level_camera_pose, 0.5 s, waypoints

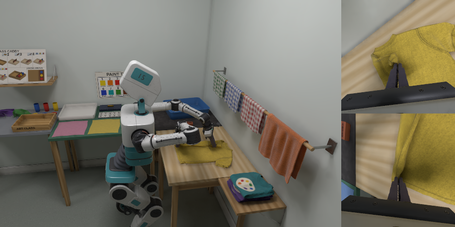R 77 1000 1500, -8 91 41, 17 42 -89, 4. L 356 993 1500, 38 93 6, -25 16 -96, 4. Base. Camera 1024, 1 44 90, 100 -2 0
R519750625492591541517542411004 L589748625538593506475516404004 B500500500

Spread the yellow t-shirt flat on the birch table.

R520750622496598519518519403030 L588749622534594492470503405032
